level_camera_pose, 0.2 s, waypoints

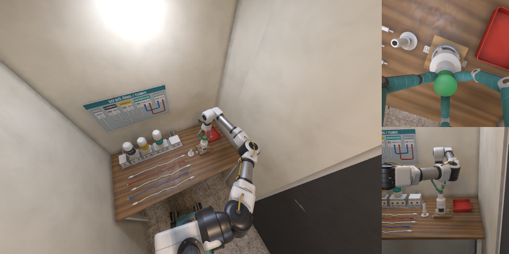R 125 979 636, 0 100 0, 96 0 26, 29, tips 0 -21 198, 18 11 199, -18 10 199. Base. Camera 1211, 0 79 61, 100 0 0
R531745409500600500596500526029t500500500i500500500m500500500 B500500500

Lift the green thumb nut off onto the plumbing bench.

R531744409500600500565500576014t500516495i480488493m522490492
